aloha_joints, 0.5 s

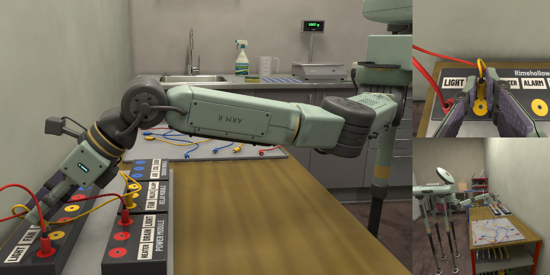R joints -55 90 76 51 94 56 6, 984 342 89, 71 0 -71, 0 -100 0, 13. Torso joints 611. Base. Camera 768 894 357, -9 -96 -27, -100 9 0
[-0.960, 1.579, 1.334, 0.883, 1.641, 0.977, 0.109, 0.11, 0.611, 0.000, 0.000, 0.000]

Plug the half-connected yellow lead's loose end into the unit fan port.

[-0.994, 1.568, 1.343, 0.937, 1.652, 0.970, 0.084, 0.09, 0.611, 0.000, 0.000, 0.000]
